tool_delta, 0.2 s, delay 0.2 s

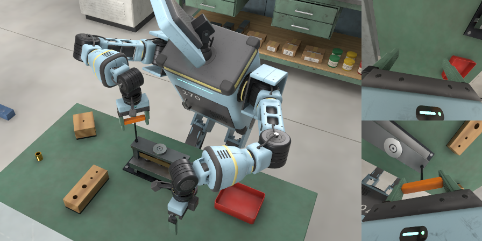R -172 973 1012, -1 100 1, -94 0 -35, 83. L 8 1031 649, 0 100 0, 45 0 89, 110. Base. Camera 1212, 0 69 73, 100 0 0

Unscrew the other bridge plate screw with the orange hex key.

R501501499501500601490 L500500500
